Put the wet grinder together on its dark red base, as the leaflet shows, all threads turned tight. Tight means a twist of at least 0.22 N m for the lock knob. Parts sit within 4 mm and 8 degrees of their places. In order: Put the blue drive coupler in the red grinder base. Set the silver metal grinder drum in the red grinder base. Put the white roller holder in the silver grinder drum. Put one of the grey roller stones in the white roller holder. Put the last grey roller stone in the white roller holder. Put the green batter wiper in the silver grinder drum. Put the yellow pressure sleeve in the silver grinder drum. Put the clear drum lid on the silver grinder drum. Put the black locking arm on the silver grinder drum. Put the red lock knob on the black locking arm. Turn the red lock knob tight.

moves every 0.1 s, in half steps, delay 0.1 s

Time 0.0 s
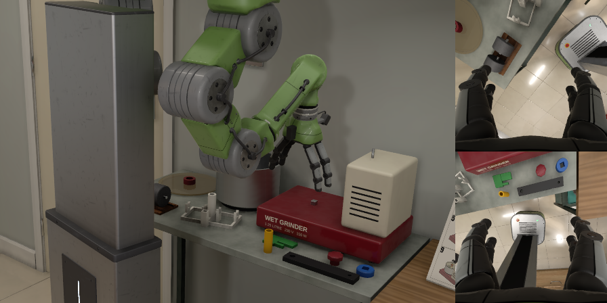C517 R548624603501599514569510429126t518426647i518574647m482574647r482426647e505591537 L432641684520597510497511401126t518574647i518426647m482426647r482574647e444601608

hold
B500504499
B501513496
R497500501 L497500501 B503525491
B505537487
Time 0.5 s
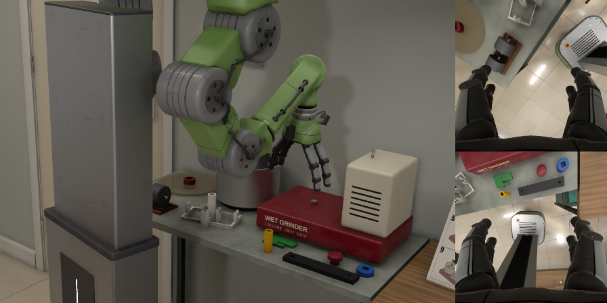C517 R547624603500599515569510428126t518426647i518574647m482574647r482426647e503591538 L432640686520597511496512401126t518574647i518426647m482426647r482574647e443601610

B506546484
B506551483
B506552483
B506549483
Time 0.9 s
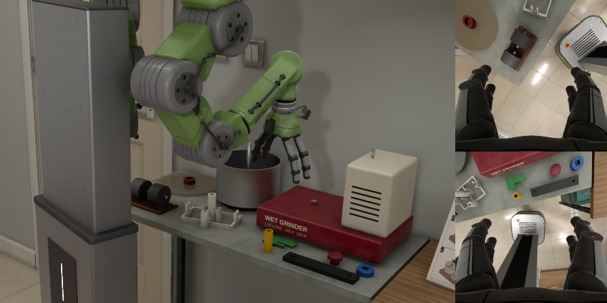C517 R536624618502599514565509425126t518426647i518574647m482574647r482426647e491591552 L425641706521597509492511401126t518574647i518426647m482426647r482574647e434601627

B505543485
B504535488
B503524492
B501511496
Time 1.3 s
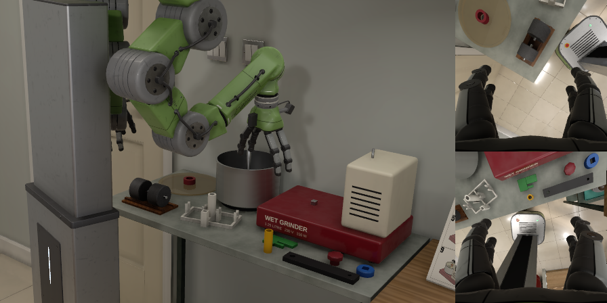C517 R527624630502599514562509422126t518426647i518574647m482574647r482426647e479591567 L420641722521597508487511401126t518574647i518426647m482426647r482574647e426600643

hold
hold
hold
hold
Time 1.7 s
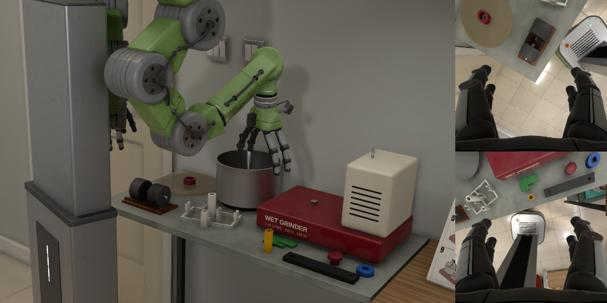C517 R528624629502599514562510422126t518426647i518574647m482574647r482426647e477591569 L421640722521597508487511402126t518574647i518426647m482426647r482574647e424600645

hold
hold
hold
hold
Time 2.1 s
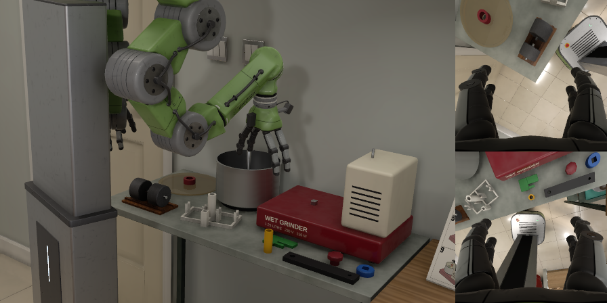C517 R527624630502599514562510422126t518426647i518574647m482574647r482426647e477591569 L420641723521597508487511401126t518574647i518426647m482426647r482574647e424600646

hold
hold
R501506498 L501504498
R500518500e500518500 L500520500e500518500
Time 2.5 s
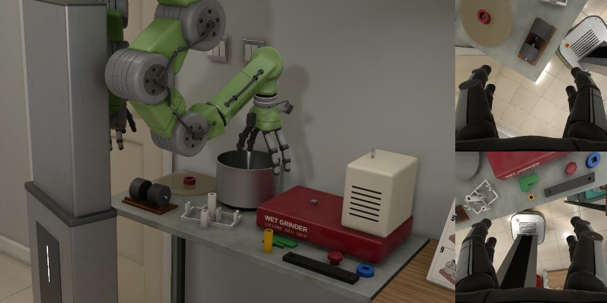C517 R527624630502599514562510422126t518426647i518574647m482574647r482426647e477591569 L420641723521597508487511401126t518574647i518426647m482426647r482574647e424600646

R498534499e500534500 L498536499e500534500
R498546499e498544499 L498546499e501544498
R500548500e500546500 L500546500e500546500
R501546498e500546500 L501544498e500546500
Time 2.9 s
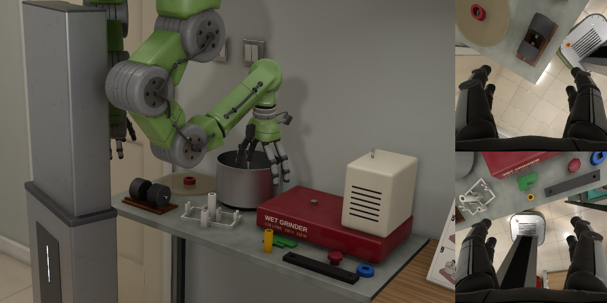C517 R527633630502599514562510422126t518426647i518574647m482574647r482426647e477597569 L420649723521597508487511401126t518574647i518426647m482426647r482574647e424607646

R501544498e500544500 L501544498e500544500
R498542499e500544500 L501542498e500542500
R498534499e502540501 L498534499e499540502
R500518500e502526501 L498520499e499528502
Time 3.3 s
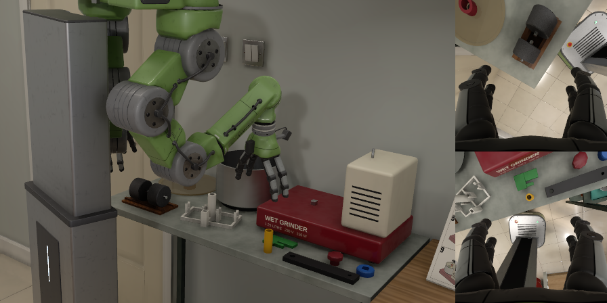C517 R527643630502599514562510422126t518426647i518574647m482574647r482426647e477608569 L420659723521597508487511401126t518574647i518426647m482426647r482574647e424617646

hold
hold
hold
hold
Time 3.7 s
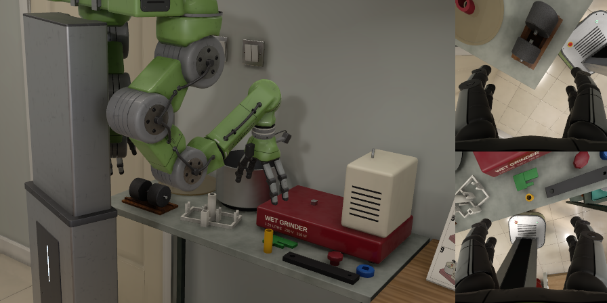C517 R527644630502599514562510422126t518426647i518574647m482574647r482426647e477611569 L420661723521597508487511401126t518574647i518426647m482426647r482574647e424620646

hold
R524504501502506496500t500505500i500495500m500495500r500505500 L514498516t500494500i500506500m500506500r500494500
R551508505504514491500t500511500i500489500m500489500r500511500 L531496537504502500500t500489500i500511500m500511500r500489500
R576512509508528479500t500511500i500489500m500489500r500511500 L547494559512512504500t500488500i500512500m500512500r500488500
R596514510512542470500t500510499i500489499m500489499r500511499 L561492575517524506500t500491500i500511500m500511500r500489500
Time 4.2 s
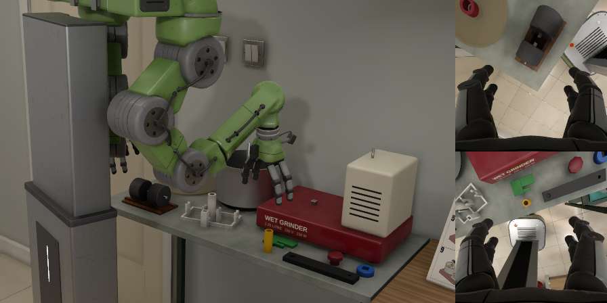C517 R533645630506599515558509419121t518432647i518568647m482568647r482432647e479613571 L423660727521597509486512402120t518568647i518432647m482432647r482568647e423621649

R606514497518548469500t500507500i500489500m500489500r500511500 L571492587526544515500t500494500i500511500m500511500r500489500
R608516480519544471500t500505500i500489500m500489500r500511500 L579490588533562523500t500495500i500511500m500511500r500489500
R613518462514534480500t500505500i500488500m500488500r500512500 L590478576537570525500t500495500i500511500m500511500r500489500
R616518450506522492500t500506500i500489500m500489500r500511500 L598466555536572527500t500493500i500511500m500511500r500489500
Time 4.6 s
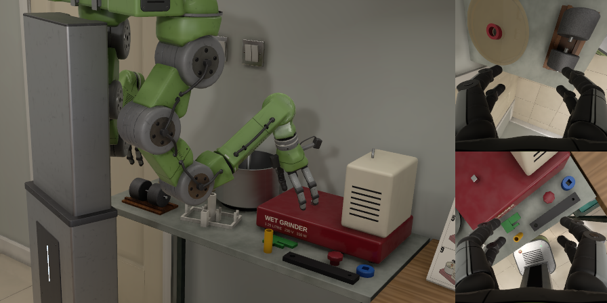C517 R556648630531593520531510405096t518443647i518554647m482554647r482446647e481621573 L438659746514597520455525414096t518558647i518446647m482446647r482554647e423624660

R615526443494504504500t500508500i500489500m500489500r500511500 L605456532532574525500t500492500i500511500m500511500r500489500
R613536442483486516500t500508500i500495500m500495500r500505500 L609446514527574522500t500492500i500511500m500511500r500489500
R600560451476472526500t500509500i500495500m500495500r500505500 L609442505522574520500t500492500i500512500m500512500r500488500
R582584460472462533500t500509500i500495500m500495500r500505500 L606444503517572515500t500491500i500512500m500512500r500488500
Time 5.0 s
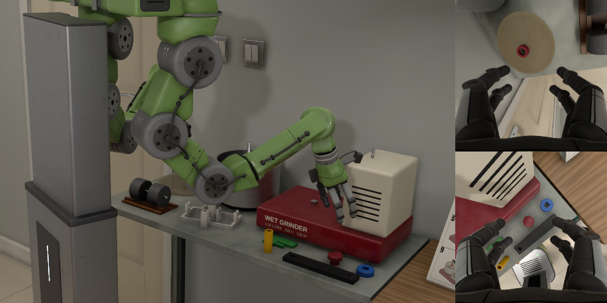C517 R581654619529594516527508404075t518451647i518542647m482542647r482458647e497621580 L461650755512593536413527459074t518549647i518459647m482459647r482541647e428622667

R554598473475462532500t500504500i500499500m500499500r500501500 L597448503512560508500t500491500i500512500m500512500r500488500
R530598484480466526500t500508500i500484498m500484498r500516498 L583454503505544503500t500490500i500513500m500513500r500487500
R511578492488478516500t500502500i500498500m500498500r500502500e537496512 L559464503503526499500t500488500i500511500m500511500r500489500e527474527
R499552497495490506500t500508499i500490499m500490499r500510499 L538476501501510498500t500488500i500506500m500506500r500494500
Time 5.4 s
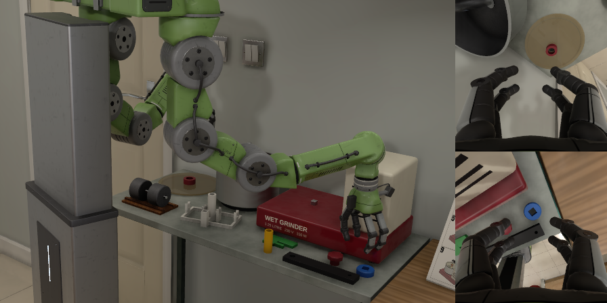C517 R594675613503600502551500414062t518459647i518537647m482537647r482463647e519615586 L484639756521591537402521504049t518538647i518473647m482473647r482527647e435617674

R494526499t500501500i500506501m500506501r500494501 L519486498t500487500i500503500m500503500r500497500
R496508498i500505500m500505500r500495500 Lt500496499i500507498m500507498r500493498
Rt500498500 L498498499t500486495i500523491m500523491r500477491
R498500499 Lt500498499i500502499m500502499r500498499
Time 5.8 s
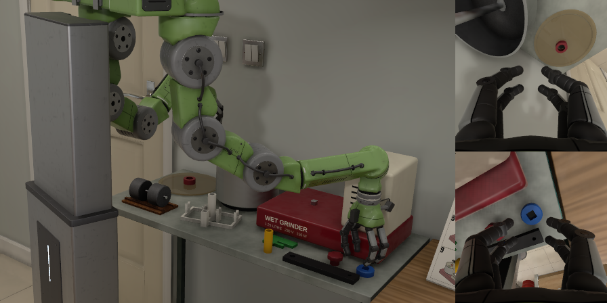C517 R594682613500600500554500416055t518464647i518535647m482535647r482465647e521616587 L489635756523591536403521508027t518523647i518480647m482480647r482520647e438615676

Lt500488497i500511496m500511496r500489496
Lt500503502i500487504m500488504r500512504
Li500490503r500510503
hold
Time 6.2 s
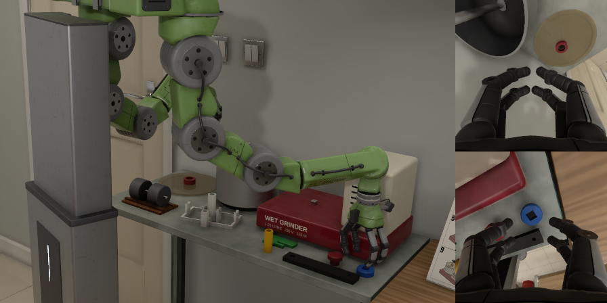C517 R594683613500600500554500416059t518463646i518537646m482537646r482463646e521616587 L489635756523591536403521508008t518515644i518491643m482491643r482509643e438615676

R496498498 L496498498t500502501
R496496498 L495498497
hold
hold
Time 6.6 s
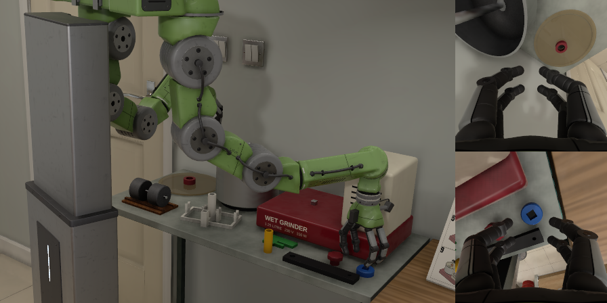C517 R594682613500600500554500416059t518463646i518538646m482538646r482462646e521616587 L489635756523591536403521508024t518520646i518480646m482481646r482520646e438615676

hold
R497520496500498500500
R495540493502496501500
R496542494
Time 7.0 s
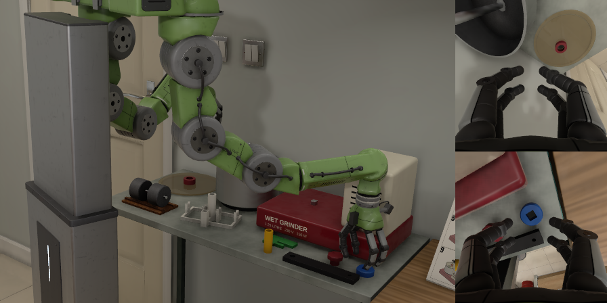C517 R594686612500600500555500417059t518463646i518538646m482538646r482462646e521617587 L489635756523591536403521508024t518520646i518480646m482481646r482520646e438615676

R499534497
R498526499
R496518500
R497508501
